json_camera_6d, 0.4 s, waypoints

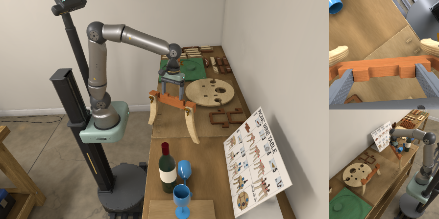R 40 -77 1121, -1 87 49, -82 -29 49, 93. Base. Camera 929, -8 -78 -62
{"arm": {"position": [0.040, -0.077, 1.121], "rotation": [-0.572, 0.400, -0.716, -0.820, -0.290, 0.493], "gripper": 0.093}, "base": [0.000, 0.000, 0.000]}

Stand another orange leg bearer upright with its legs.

{"arm": {"position": [0.009, -0.163, 1.235], "rotation": [-0.818, 0.279, -0.504, -0.574, -0.459, 0.678], "gripper": 0.084}, "base": [0.000, 0.000, 0.000]}
